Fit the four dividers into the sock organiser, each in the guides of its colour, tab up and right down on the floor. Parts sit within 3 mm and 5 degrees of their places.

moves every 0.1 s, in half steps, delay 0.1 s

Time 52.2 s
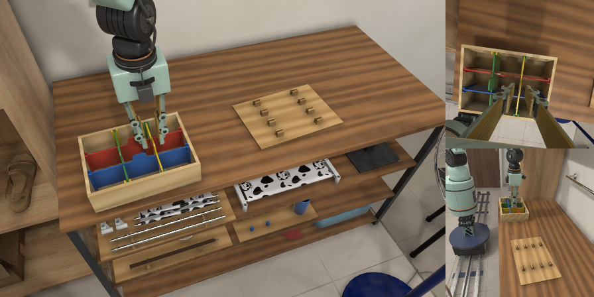C550 R461672404500600500593500536032e444480358

R500526500
R500512500
hold
hold
hold
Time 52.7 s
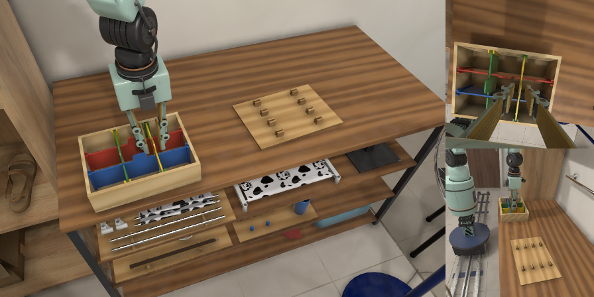C550 R461676404500600500593500536032e445483360

R500500500500500500468
hold
hold
hold
hold
hold
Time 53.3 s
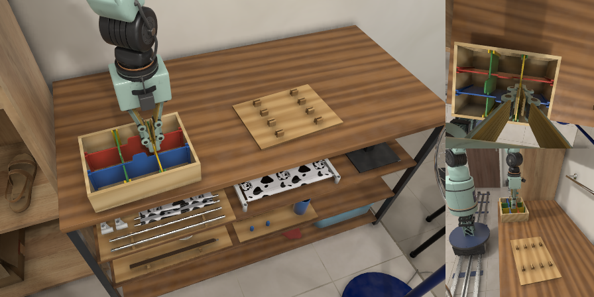C550 R461676404500600500593500536003e445483360

R500498500
R500492500
R500482500
R500464500
R500448500
R500436500
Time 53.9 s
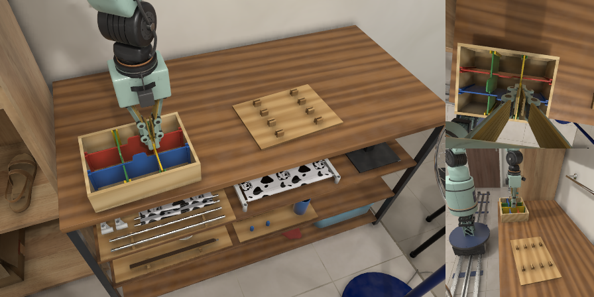C550 R461670404500600500593500536003e443478355

R500432500
R500432500
R501436501
R513446504500504500500
R527460508500512500500
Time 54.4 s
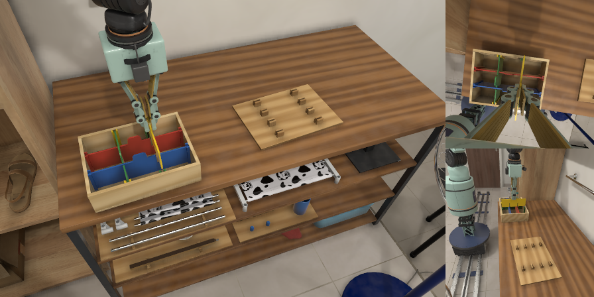C550 R461653404500600500593500536003e439469342

R553478518500522500500
R576494526499530499500
R602502533498540496500
R618502539501548493500
R627500542502552491500
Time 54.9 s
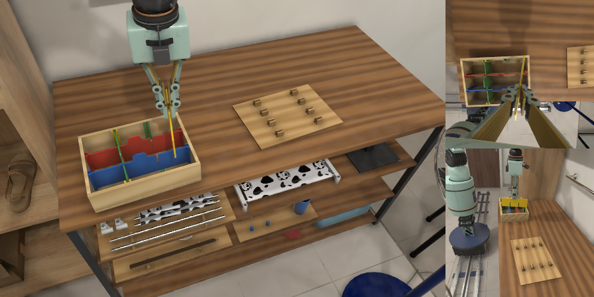C550 R480648410500600499600500509003e450473345

R630500541502552491500
R628500540500552492500
R628502543500552492500
R628502543501552490500
R630502541501552490500
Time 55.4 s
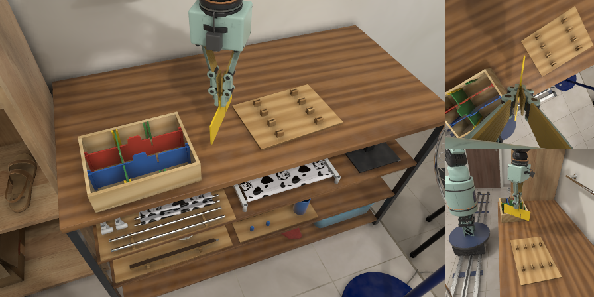C550 R514648422502600497592497462003e467485352

R628502540500550492500
R627502542500550492500
R628506543500552492500
R627510542500552492500
R615524539500546492500
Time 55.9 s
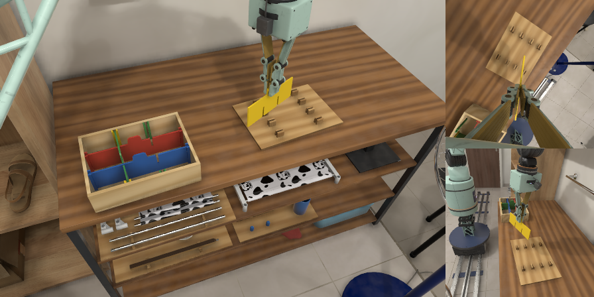C550 R548649433503600492564492424003e486504361

R598538532500538492500
R574558526501528493500
R548568519503520494500
R523568510503510494500
R507556504
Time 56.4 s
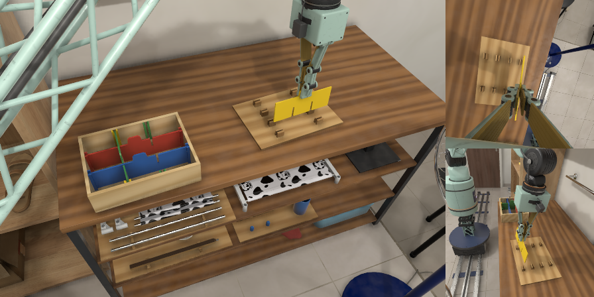C550 R568661439502599490540489409003e499524368

R500538500
R499522499
R499510501
hold
R500500500
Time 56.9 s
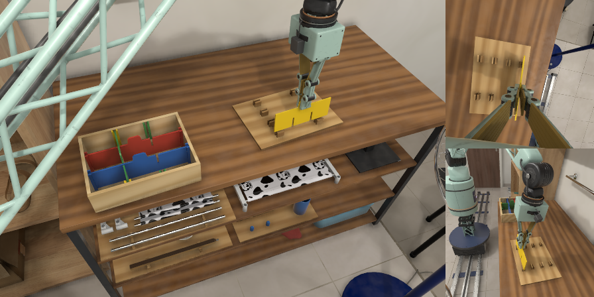C550 R568669440504599491540490409003e499525369

hold
R500500500
R499504501
R499510501
R500510503
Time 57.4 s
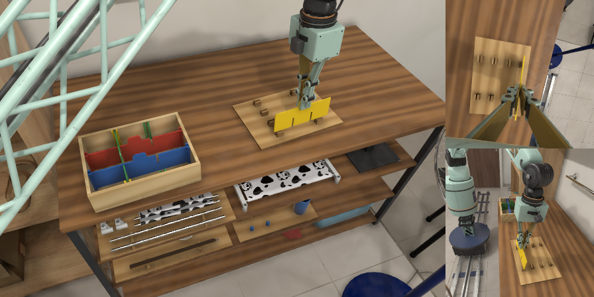C550 R568669440504599491540490409003e499526370

R501508501
hold
R500502500
R499502501
hold
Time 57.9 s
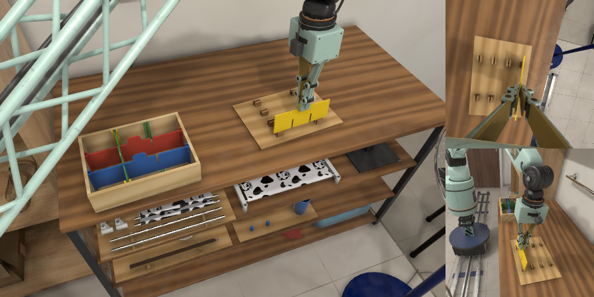C550 R568671440504599491540490409003e499527370

R499502501
R499504501
R500504500503500500500
R500504500
hold
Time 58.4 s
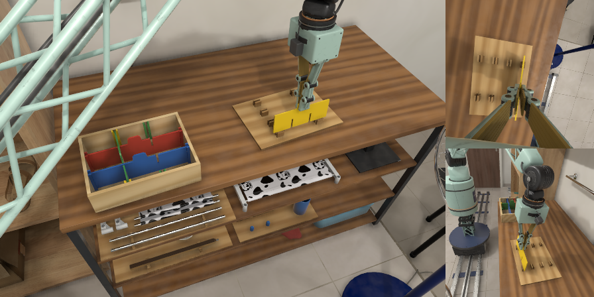C550 R568671440504600491540490409003e499527370

hold
R500504500
R500504500501502499500
hold
R501504499
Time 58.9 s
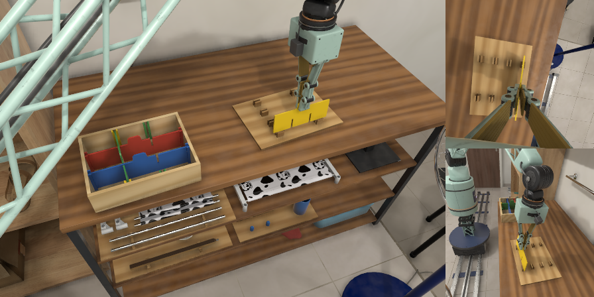C550 R568671440504600491539490408003e499527370

hold
R500498500500502500500
hold
R499502499
hold
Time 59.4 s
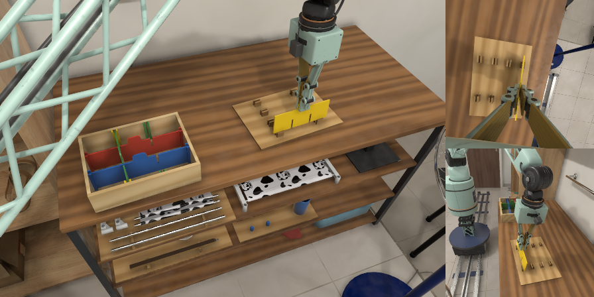C550 R568672440504600491539490408003e499526370

hold
hold
R501500496504502504500
R504502493509502505500
R505504491512500505500
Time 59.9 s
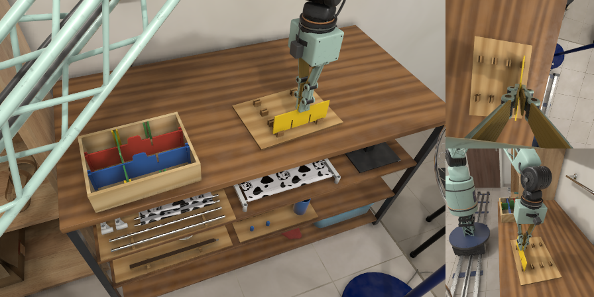C550 R568672439503600494539494408003e500525368

R503508494512500505500
R501510496
R501512496504502501500
R501512499
R500508500501500501500
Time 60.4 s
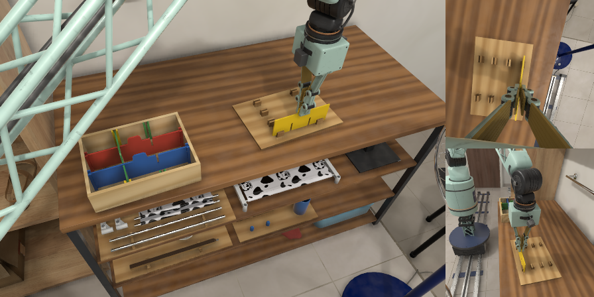C550 R569675438500600500539500408003e503524365

R499508501
hold
hold
R500502500500500500526
hold
hold
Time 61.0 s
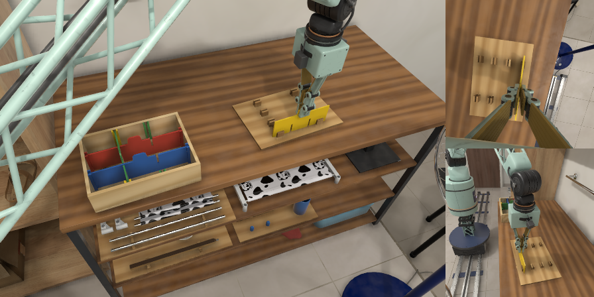C550 R569676438500600501539500408003e503525365

hold
hold
hold
R500498500
R500488500
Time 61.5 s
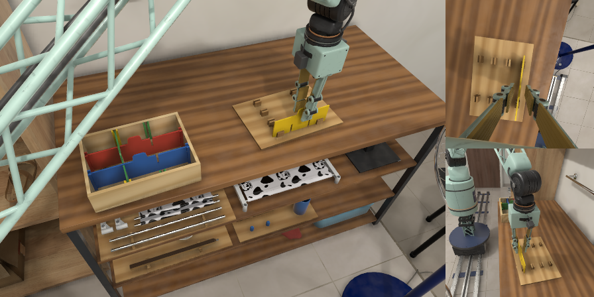C550 R569676438500600501539501408032e503525365

R500474500
R499452499
R494436497
R480440493
R461456486
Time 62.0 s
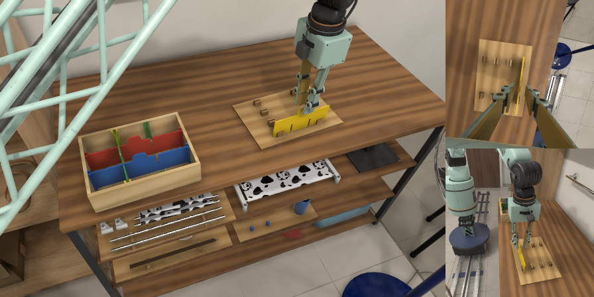C550 R568665438500600501539501408032e499517362

R436480475
R415492466
R396498460
R383498457
R377498454497502503500
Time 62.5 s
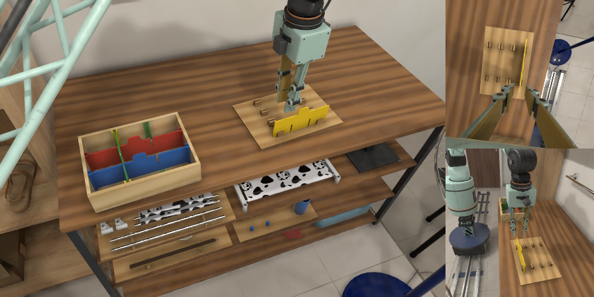C550 R547661429501600502539501408032e486500357

R379500453
R380500454
R380498454
R380500454
R377500454
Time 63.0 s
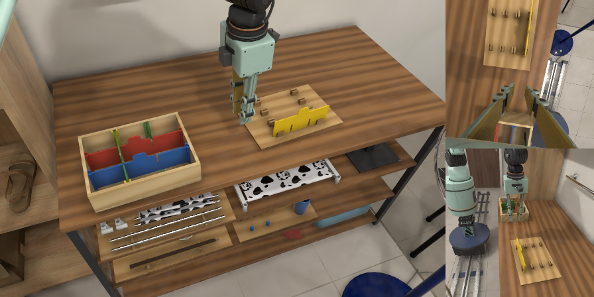C550 R515661417502600502538501408032e468485351

R379500455496502504500
R380500454
R380500454
R379500455
R379504455
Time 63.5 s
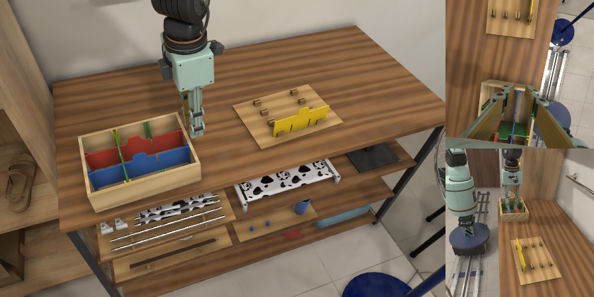C550 R483661404502600501537500407032e451475347

R383508457
R400516461499502504500
R418520469
R444518479
R465514488496500504500
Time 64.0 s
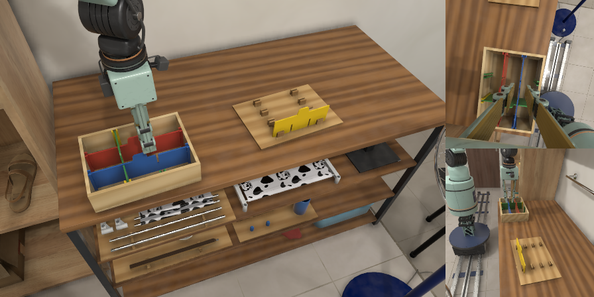C550 R456664394502600501536501407032e438471347

R486508495
hold
hold
R500512500
R500526500
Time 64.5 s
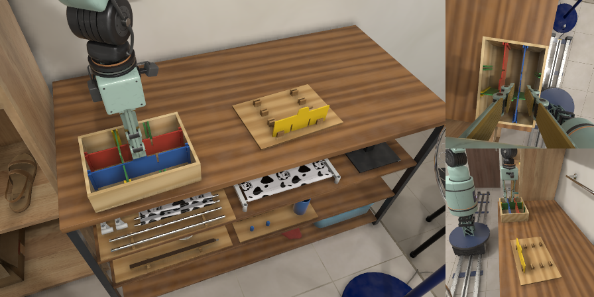C550 R453665393500600500536500407032e438473349

R500538500
R500540500
R500534500
R500524500
R500512500
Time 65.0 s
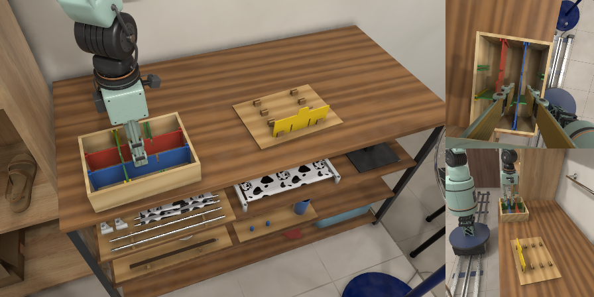C550 R453674392500600499536500407032e441479357

hold
hold
R500500500501500501468
hold
R500500500500500500500
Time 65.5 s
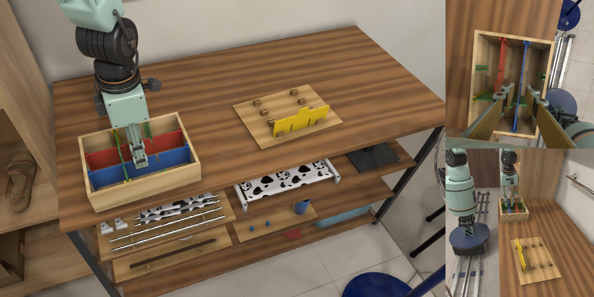C550 R453675392500600500536500407032e442479357

hold
hold
hold
hold
hold
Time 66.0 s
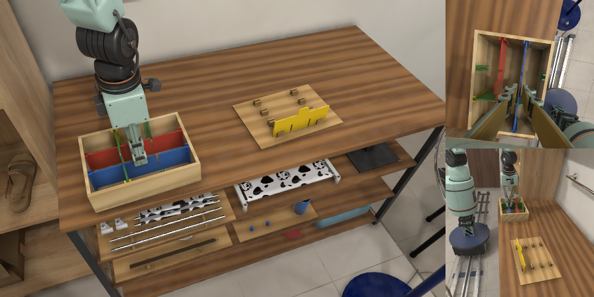C550 R453675392500600500536500407003e441479357

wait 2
R500498500
R500492500
R500482500
R500464500
R500448500
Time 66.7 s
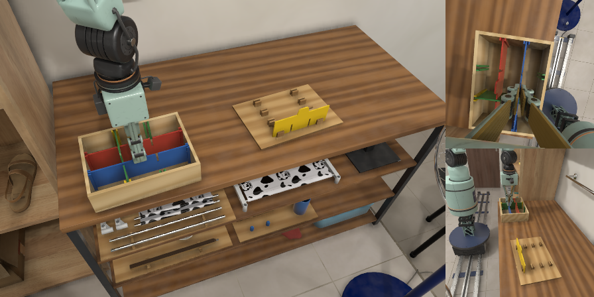C550 R453673393500600500536500407003e440476353

R500438500
R500434500
R500432500
R503434500
R512446505
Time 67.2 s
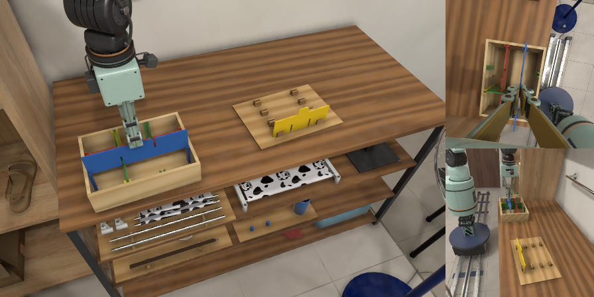C550 R453656392500600500536500407003e435466339

R523460513
R547480526497500500500
R569492537
R593500549499500499500
R608500557497498497500
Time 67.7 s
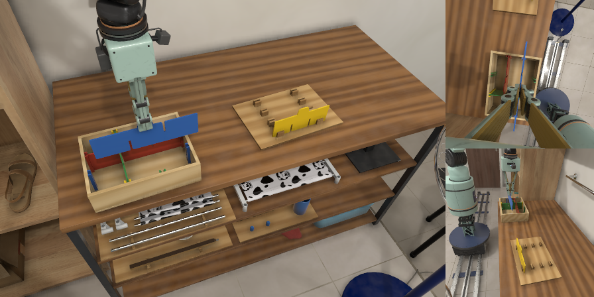C550 R465648399499600498536499407003e442467339

R617500562498498496500
R618502563
R618502560501500493500
R618502560500500492500
R619502562498498493500
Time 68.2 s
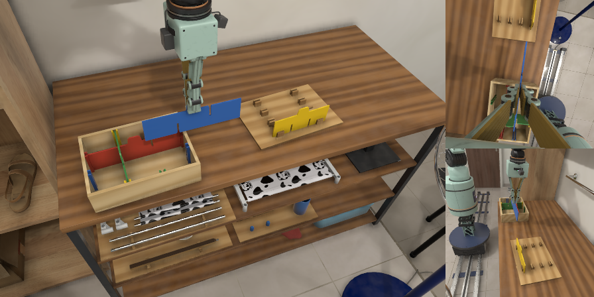C550 R495648415499600495537496407003e458479349

R619502562
R617502562500498494500
R617502562
R618502563501500493500
R619504562501500493500
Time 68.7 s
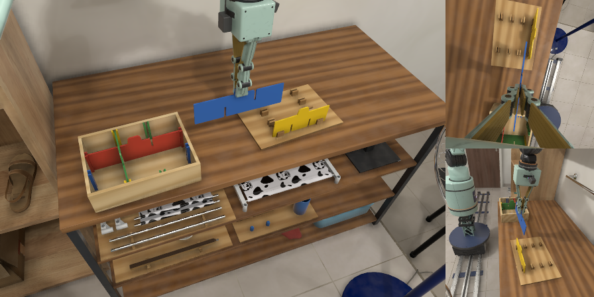C550 R526648431500600492538493408003e475496360

R618506563501498493500
R617512562501498493500
R605526557500498494500
R590542549
R567560536
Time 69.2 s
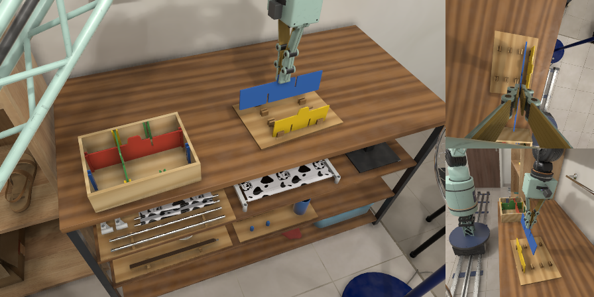C550 R555651447501599489539490409003e492520371

R542568525
R521566513
R506554505503500494500
R499538501
R497522500
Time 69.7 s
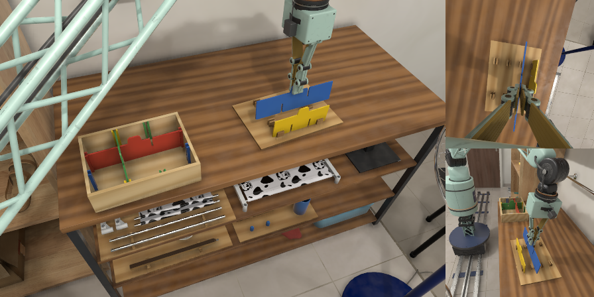C550 R563667451503599490539490409003e496531376

R499512499
hold
hold
hold
R500504500
R500510500
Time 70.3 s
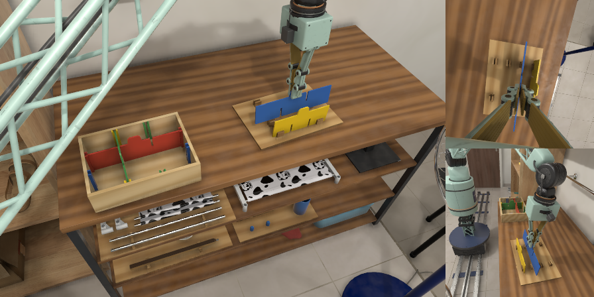C550 R563669451504600491539490408003e496531376

R500510500501500501500
R499506501
R499502501
R499502501
R500502500
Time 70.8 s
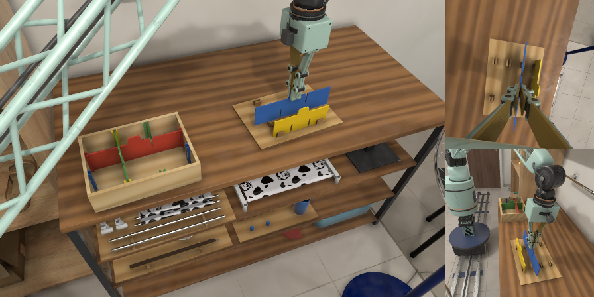C550 R563671452503600491539491408003e497532376

R499502501
hold
hold
hold
R501500501
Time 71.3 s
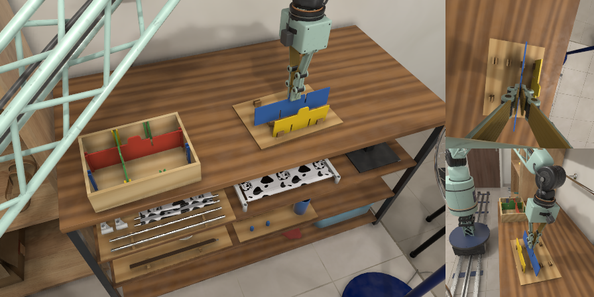C550 R563671452503600491539491408003e496532376

hold
R500502500503500500500
hold
hold
R500500500
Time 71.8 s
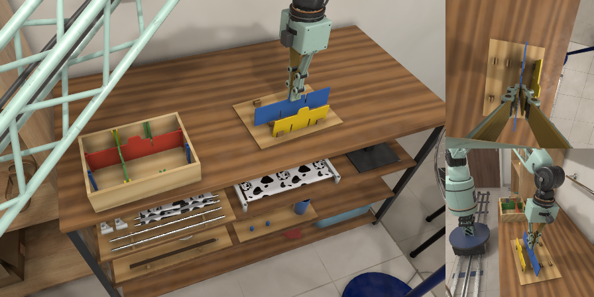C550 R563671452503600492539491408003e496531376

hold
R501500499501500501500
R501502496506500503500
R502504491509500505500
R505506491512500505500
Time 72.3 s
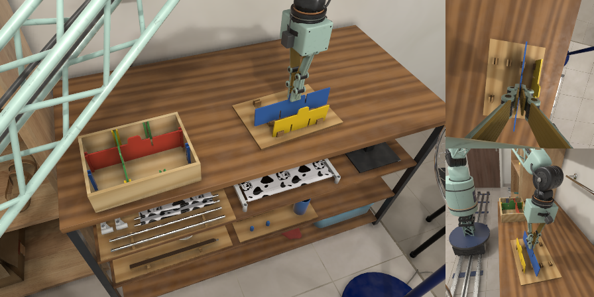C550 R563672451502600495539495408003e498530374

R504506493512500505500
R501508496507500504500
R501510499504500501500
R501514499501500501500
R501512499
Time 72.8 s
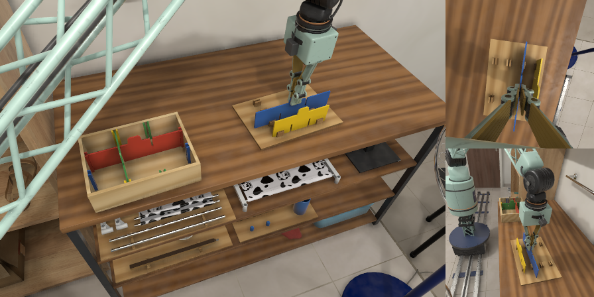C550 R564675450499600501539502408003e500529371

R500506500
R500502500
R500502500
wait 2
R500502500500500500526
hold
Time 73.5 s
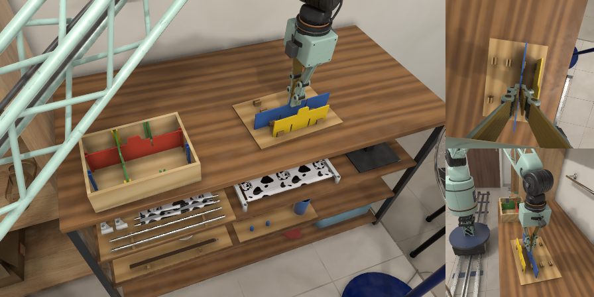C550 R564675450499600502539502408003e500529371

hold
hold
hold
hold
R500494500
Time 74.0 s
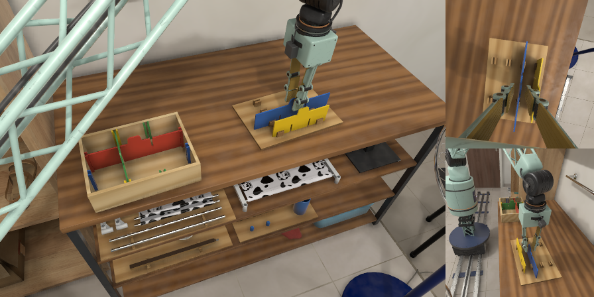C550 R564676450499600502539502408032e500529371

R500482500
R500464500
R499444499
R488438495500496500500
R473446489499490501500
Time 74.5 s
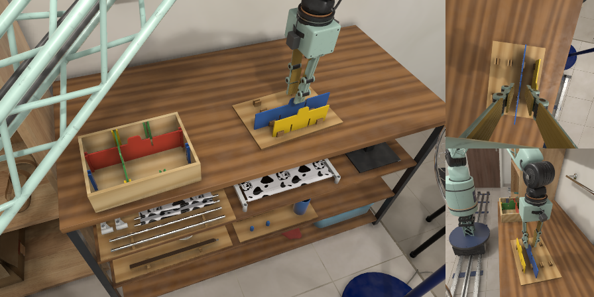C550 R563665449499600502540502409032e498523368

R452466481497482500500
R429486471497476500500
R407496462499468501500
R393498455499462501500
R384498449497458500500
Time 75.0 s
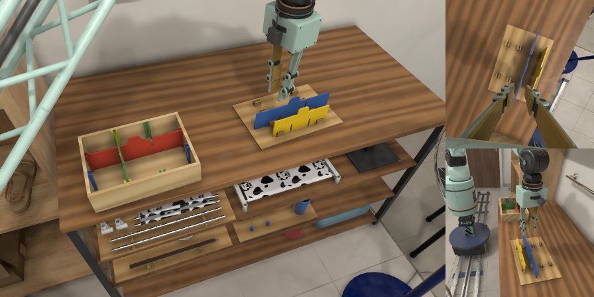C550 R543661441500600502562502421032e486506363

R381498450497458500500
R383500451497458503500
R383500451496458504500
R381500452496460504500
R380498451494460503500
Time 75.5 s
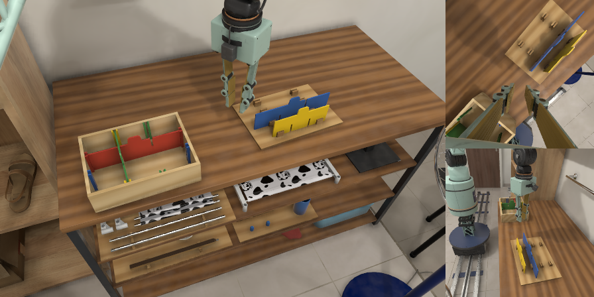C550 R512661427501600502587500450032e469490357

R383500451496458502500
R383500451497458503500
R383500451496458504500
R381500450496458504500
R381500452496458504500
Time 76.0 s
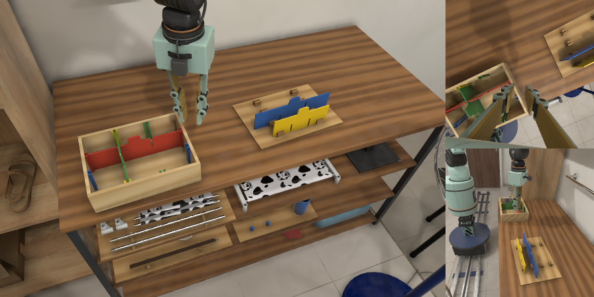C550 R481661414501600501599499487032e451479352

R383500451497460503500
R383502451497460503500
R383506451496460504500
R394512456496462504500
R410520465496468504500
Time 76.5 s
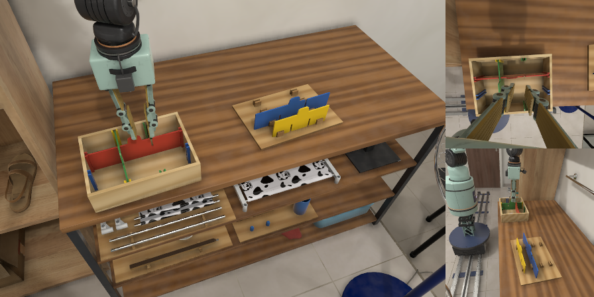C550 R451662401502600501597498524032e434472349

R433520472499476504500
R457516482499484504500
R478508491499492504500
R491504498
hold
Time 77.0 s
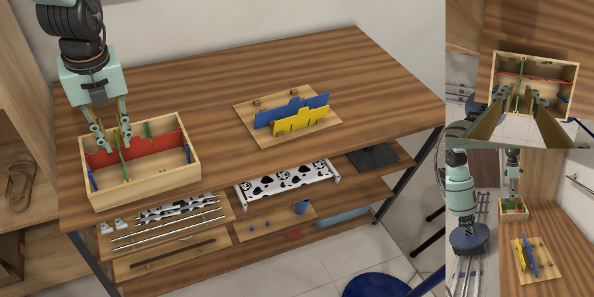C550 R440665396501600501593499537032e429472350

hold
R501500501499500501500
hold
hold
R500512500
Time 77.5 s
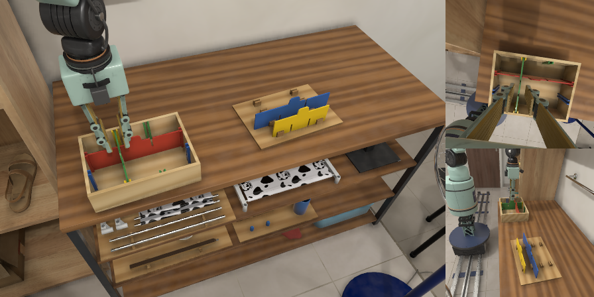C550 R440665396500600500593500537032e429472351

R500526500
R500538500
R500542500
R500536500
R500524500
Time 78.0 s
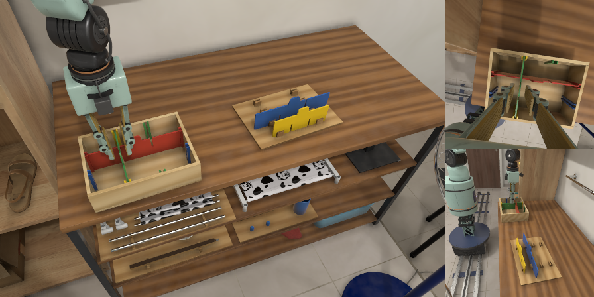C550 R440674396500600499593500537032e431478358

R500510500
hold
R500500500
hold
R500500500500500500468
hold
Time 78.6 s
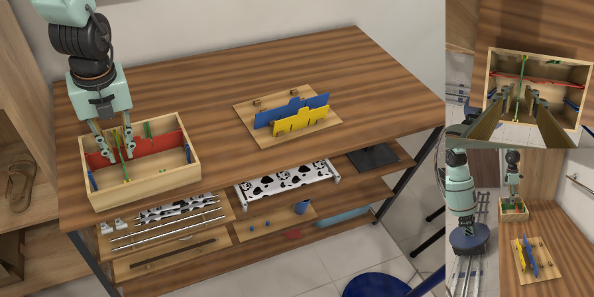C550 R440675396500600500593500537030e432479360

hold
hold
hold
hold
R500498500
R500492500
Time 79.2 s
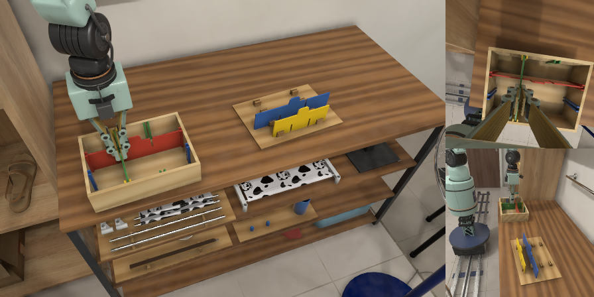C550 R440675396500600500593500537003e431479360

R500482500
R500464500
R500446500
R500436500
R500432500
